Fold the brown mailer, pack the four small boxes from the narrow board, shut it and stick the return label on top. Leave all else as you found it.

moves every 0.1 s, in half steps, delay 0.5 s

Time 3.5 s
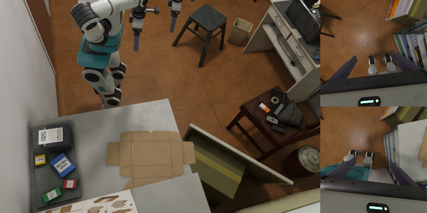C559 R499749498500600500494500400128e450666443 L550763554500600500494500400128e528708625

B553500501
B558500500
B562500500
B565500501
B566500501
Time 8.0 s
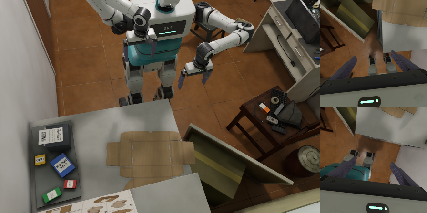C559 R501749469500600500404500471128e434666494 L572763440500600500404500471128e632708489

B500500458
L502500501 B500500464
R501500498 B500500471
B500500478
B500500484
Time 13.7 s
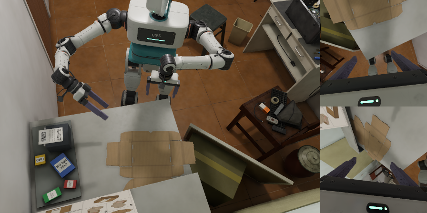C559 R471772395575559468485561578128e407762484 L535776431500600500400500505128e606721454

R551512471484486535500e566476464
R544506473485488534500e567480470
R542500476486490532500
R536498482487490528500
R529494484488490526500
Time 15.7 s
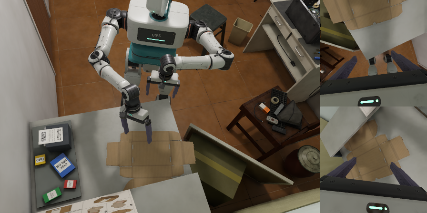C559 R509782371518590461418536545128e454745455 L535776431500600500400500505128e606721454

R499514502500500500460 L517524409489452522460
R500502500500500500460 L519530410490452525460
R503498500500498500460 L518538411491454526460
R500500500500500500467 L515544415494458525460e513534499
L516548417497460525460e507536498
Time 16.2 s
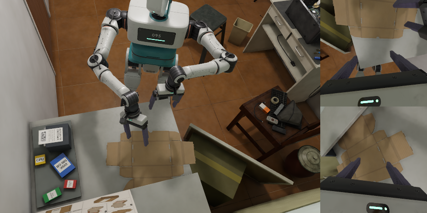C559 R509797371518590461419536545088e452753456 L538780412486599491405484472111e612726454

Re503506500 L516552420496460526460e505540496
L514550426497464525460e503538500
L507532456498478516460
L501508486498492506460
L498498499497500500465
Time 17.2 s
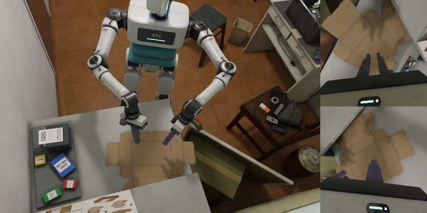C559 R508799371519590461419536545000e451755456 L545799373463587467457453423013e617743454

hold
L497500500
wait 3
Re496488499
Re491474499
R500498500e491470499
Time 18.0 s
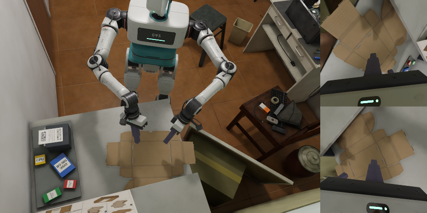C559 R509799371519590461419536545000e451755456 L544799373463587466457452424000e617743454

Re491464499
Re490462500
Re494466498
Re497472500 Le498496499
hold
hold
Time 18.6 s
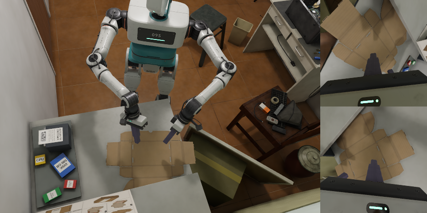C559 R509799371518590461419536545000e450751456 L544799373463587466457452424000e617743454

hold
hold
R503536500 L504536501500498500500
R507572500500498500500 L509570501
R507580500 L510580503
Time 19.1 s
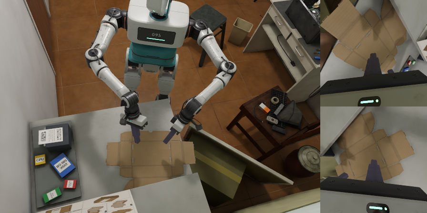C559 R509799371518590461419536545000e449743456 L544799373463587466457452424000e617742454

R507564500 L508564503
R504546501 L506546502500498500500
R503534500 L504534501
R502526501 L503526500
R499520502500498500500 L500522503
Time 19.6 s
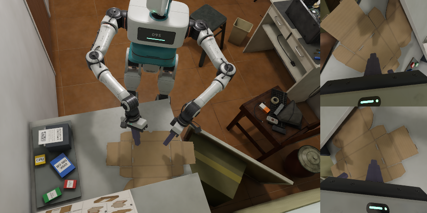C559 R509809371519590461418536545000e449747456 L546809373464587466457452423000e618746454

R480512510500496500500 L481512516500496500500
R457506521502494501500 L458508531500494500500
R446508527502492501500 L443508540503492500500
R444508526502492501500 L442508539503492500500
R446508527502492501500 L443508538503492500500
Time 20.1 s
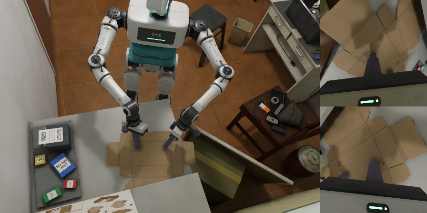C559 R511820371519590461418536544000e451753456 L547820374464587466458452423000e618752455

R447508525502492501500 L444508539502492501500
R447508525502492501500 L444508539502494501500
R448508527503492502500 L443508538503494502500
R448508527503492502500 L444508539504492501500
R448506524502492501500 L444508539503492500500
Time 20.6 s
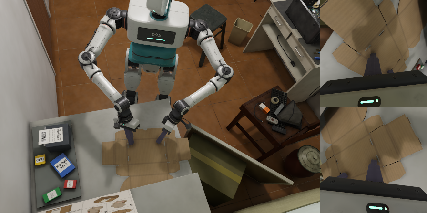C559 R500820377521590462415537539000e438753459 L536820382467587463463452421000e616751454

R447508525502492501500 L443508540502492501500
R447508525503490502500 L443508538502492501500
R448508527503490502500 L446508537503492502500
R448508527502492501500 L444508539503494502500
R447508525502492501500 L442508539502494501500
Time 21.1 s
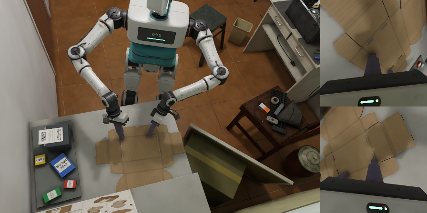C559 R486820384524590463413537532000e424753467 L522820392470587460470452418000e610750451

R447508525502492501500 L443508538503492500500e447496491
R448508527502492501500e469496532 L443508538504492501500e444500491
R448506527502492501500 L443508538502492501500e448506497
R448506527502492501500 L442508539502492501500
R452508525503492500500 L446508537502492501500
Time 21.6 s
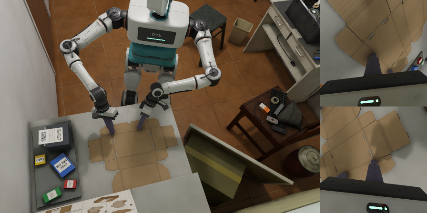C559 R473820391527590465410537524000e413753475 L508820401473586457476451416000e600750449

R469508515 L465508524
hold
hold
hold
R519484474502498501500 L516484472
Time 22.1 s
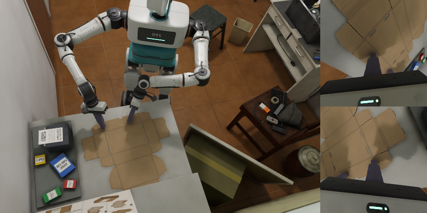C559 R460820399529590468408536518000e404753485 L494820411476587456483452414000e585750447

R541466448500496500500 L532468442503498500500
R561472426499494502500 L549472417
R568490421499496502500 L556488410500498500500
R570498418500496500500 L557496405499496502500
R566502420500496500500 L557500405
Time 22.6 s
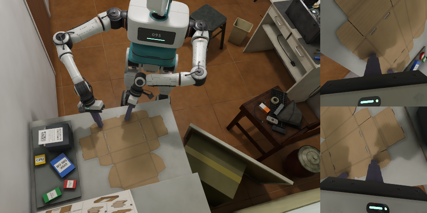C559 R457820400530590469408536517000e402753487 L491820413476587456484452414000e581750448

R550510438497496500500 L557502405500496500500
R534518460 L556500407
R515524479 L553500407499498502500
R505524489 L552502412497496500500
R501514496 L542510432
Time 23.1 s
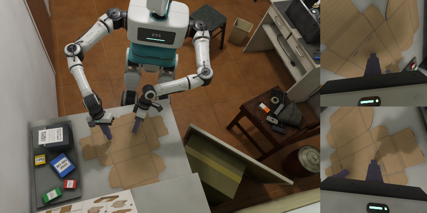C559 R474815379531591472408536512000e420752469 L504815389478587456486453413000e588748447

L526518454498498499500
R500508500 L513526475
R499508504 L503526492
R491508526500502500500 L491516519500502500500
R481508553502506501500 L481510543500506500500
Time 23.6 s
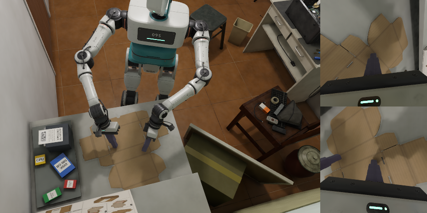C559 R480820371532590471407536511000e434755462 L519816364478587455489453413000e587751447

R473510567503508500500 L470510558500508500500
R474510570503506500500 L469510559503506500500
R475510568503506500500 L471510560504506501500
R476510569504506501500 L472512562503508500500
R478510568504506501500 L474510560504508501500
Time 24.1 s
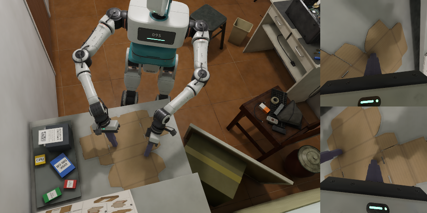C559 R479820374531590469407536511000e431755463 L521820362478587455488452413000e585753448

R478510568503506500500 L474512560504506501500
R476510569503506500500 L474512560506506499500
R476510569504506501500e459488547 L472510562506508499500
R476510569504506501500 L472510562504508501500e503498500
R478510568504506501500 L475510561503506500500
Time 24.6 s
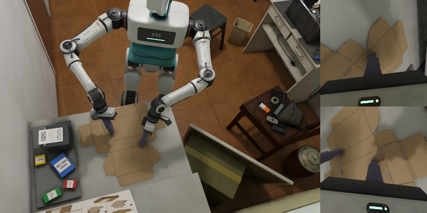C559 R473820392529590467408536518000e413754475 L514820377476586455483450415000e592752448

R476510569504506501500 L472510562504508501500
R477510565504506501500 L473510557504508501500
R487510542 L482510539
R494510518
L498510506
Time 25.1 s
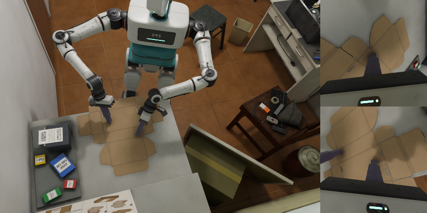C559 R468820409527590465410536523000e401751488 L507820392473586457478451416000e595751448

hold
R499502509503500500500 L498508506504500501500
R494474525501500498500 L500510507515498506500
R490448545500500497500 L499512509527498510500
R486462564496500495500 L501514508531498512500
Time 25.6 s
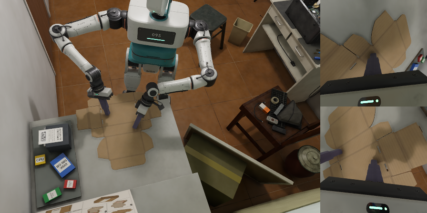C559 R464820419526590464411536526000e396750498 L503820401471586458475451417000e594751448

R483500584494500491500 L502516511531496512500
R480518592494500488500 L502516511532496514500
R479522593494500488500 L501516513532498514500
R480524592493500490500 L501518513532498514500
R482528589493500490500 L501520513529498511500
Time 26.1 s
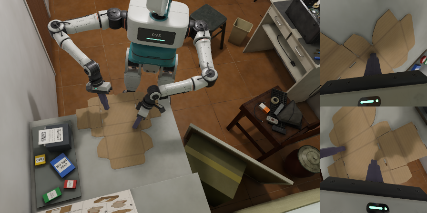C559 R463813426527589464411538526000e393748503 L503820401467589469478461411000e595752448

R487550565496500492500 L501520513519498504500
R493574537499500494500 L502520511510500500500
R500590507500500497500
R505590484 L501520508
R514560451
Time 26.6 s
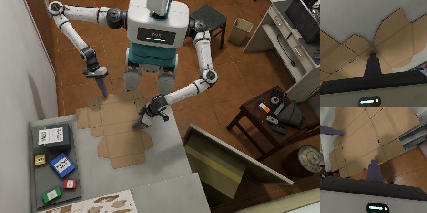C559 R458818452536583457416548523000e388745534 L503820402454589493484484403000e596757449

R518522429
R512472447503500502500
R502436484506500502500
R500416500507498500500
R499416502509498501500
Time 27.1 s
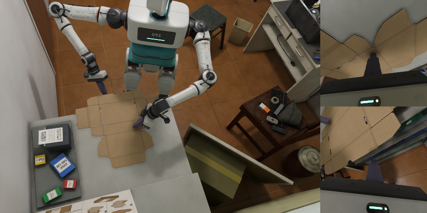C559 R458838456539581456417552522000e388746537 L503820403452588497485488402000e596758449

R502418497509498501500
R504418491509498501500
R506420482510498503500
R506422475510498503500
R508424469512498501500e506488445 Le499508502
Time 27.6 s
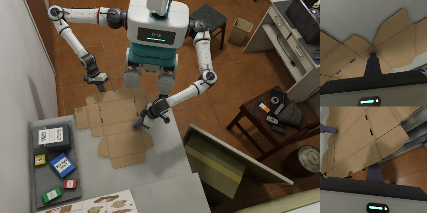C559 R459826448538583459417550524000e388747530 L503820402453588497485488402000e596758449

R510428463512498501500
R510432455510498503500
R511440454510498503500
R512452457509498501500
R510466465
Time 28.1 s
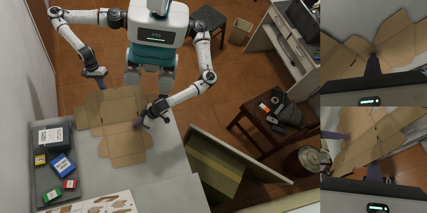C559 R461804444537587468416546527000e388746525 L503820402452588497485488402000e596758449

R507474473503500500500
R503486485
R495522516496500499500
R486556547488502499500
R481574560487502498500
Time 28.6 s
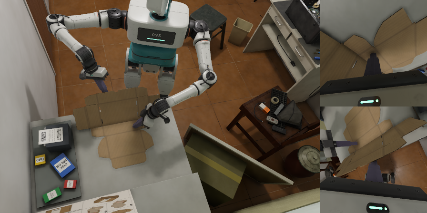C559 R463788433536590477414542530000e392741506 L503820402452588497485488402000e596758449

R482580559488502496500
R485582554490502497500
R489584552490502497500
R506586546491502499500
R523586539491502499500 L501514508
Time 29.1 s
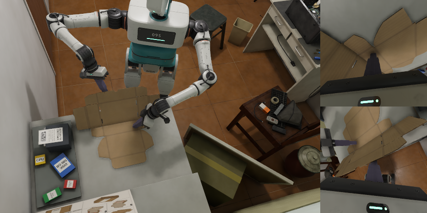C559 R462793437537589473415544529000e391742510 L503820402453588497485488402000e596758449

R534586535491502499500 L499480514502500497500
R536586536491502499500 L493444522498502496500
R538584536491500499500 L478430536486506495500
R535578533491500499500 L463446557478512493500
R522548521 L456464567472514494500
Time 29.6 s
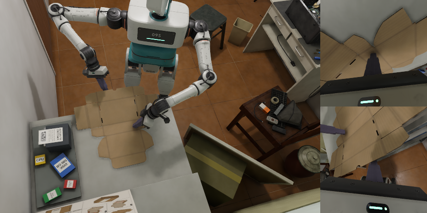C559 R461816451538585463416548525000e388746532 L503820403453588497485488402000e596758449

L456476567472514494500
R500500500 L470504548481510496500
L487532525
L496548512
L499548509
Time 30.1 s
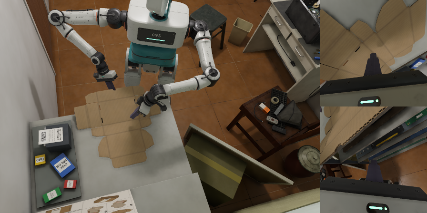C559 R471839460539581456417552522000e388751527 L497807413456589489478477405000e597751448

L499546509
L497542508
L498538506
L499530504
L501522506
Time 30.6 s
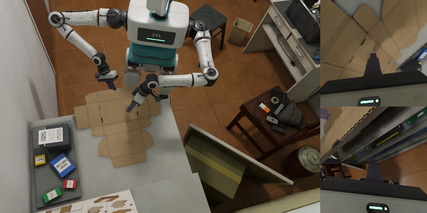C559 R472839460539581456417552522000e388752526 L492812422457588481473467410000e595750448

hold
hold
hold
R529510484507492483500
R552512469514484471500e509512447
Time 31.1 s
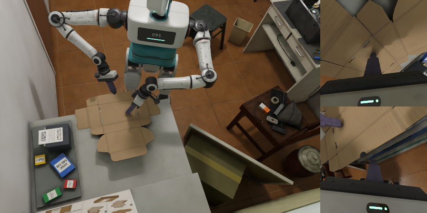C559 R472839460539581456417552522000e388752526 L492820424456588480473466410000e595755448

R540486470508490479500e504498464 L502520504
R512458484503498492500 L501520506
R499450502503500500500
R498448503503498500500
R499446502503498500500 L502520504
R500444500504498501500
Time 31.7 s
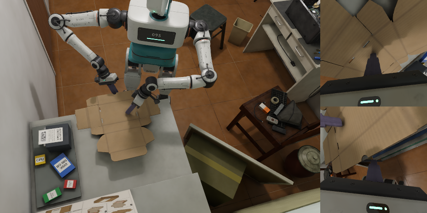C559 R478841457550578463422559520000e389753520 L492820424456587479473465410000e595755448

R502444494504498501500
R505448484504498501500
R508452476504498501500
R508456469506498502500
R511462461507500500500 L501524506
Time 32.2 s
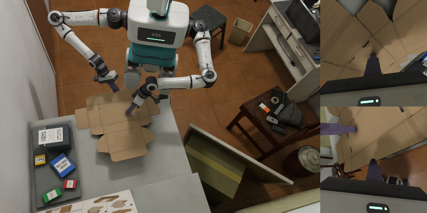C559 R479828457553578466424561521000e388749524 L492820424456587480473465410000e595755448

R511472454506500499500
R513482448
R517492443500500500500e515492446 Le497510500
R515500449 L501526506
R511506458
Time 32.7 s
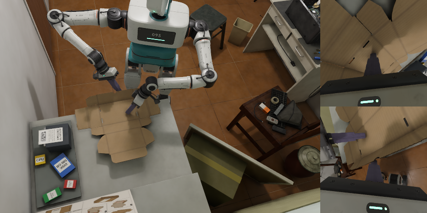C559 R480815453552580471422559523000e389747520 L492819424456587479473465410000e595755448

R507512470
R500510480
R469498505
R435488532
R415500542496502499500 L501520506
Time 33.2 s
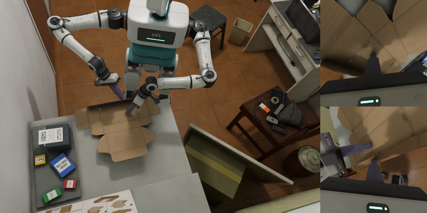C559 R484811441552582475422557524000e392746506 L492820424456587479473465410000e595755448

R410516536494502501500
R406528520488504506500
R404530506482508514500
R400530494477510521500
R399528483475512524500
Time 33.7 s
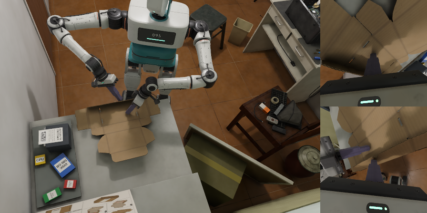C559 R478811442553581474422558524000e390746512 L492820424456587480473465410000e595755448

R405528468483510517500
R420528457491504509500
R459510450
R497490450503500500500
R513480452506500499500
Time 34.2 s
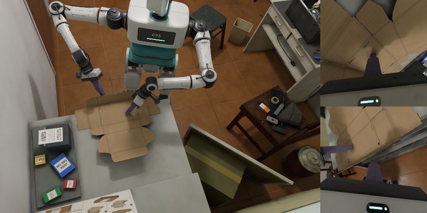C559 R453817446544581460418554520000e388746537 L492820424456587480473465410000e595755448

R520478455507500498500
R530478460508498496500
R538480466510496497500
R545486479514496498500e508494439
R553490492518496499500e509490440
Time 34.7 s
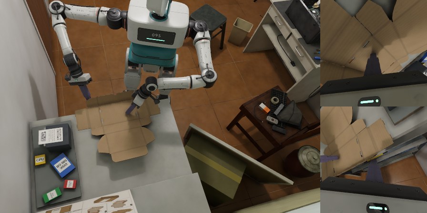C559 R437820436536580452415550519000e388746535 L492820424456587479473465410000e595755448

R554498507521496498500e509494447
R549506521520496497500e510498460
R538508526517496497500
R526510529514496498500
R517512527511498498500
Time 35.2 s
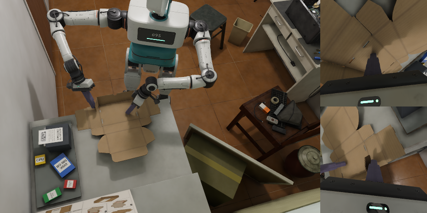C559 R446815426539583461416550522000e389746520 L492820424456588479473465410000e595754448

R515510516507496500500
R525504486493486512500
R539500457479476522500
R547496443472472529500
R544492443469472532500
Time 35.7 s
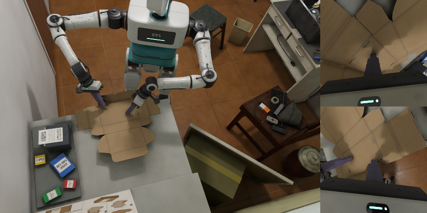C559 R458815431542588477416547527000e391745510 L492820424456587480473465410000e595755448

R533490452465472531500
R520492465462474529540 L504512505
R507500483455478521540 L518478506506494499500
R501508498449482515540 L536438502509486501500
R499516509452486507540 L551420481515464511500
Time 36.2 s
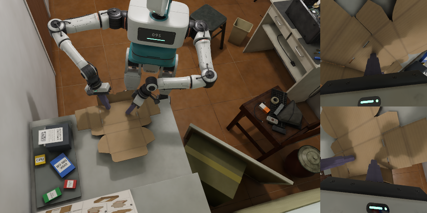C559 R466816426532591474407536509000e395745499 L492820424456587480473465410000e595755448

R499520509459490505540e488520531 L561434460523444517540e558474512
R498528506470494503530e488526526 L563458447527430520540
R500528503481496499500 L564472440532424521540
R498522503491498499500 L562480439532420521540
L562482436531420522540
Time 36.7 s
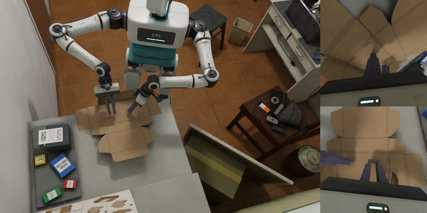C559 R471816418519582445403508479028e397746496 L495814424457588480478468408000e599751449

L556490434529422524538
L551498433531422525500
L541508431531422525500
L535518429530422527500
L530522428529422528500
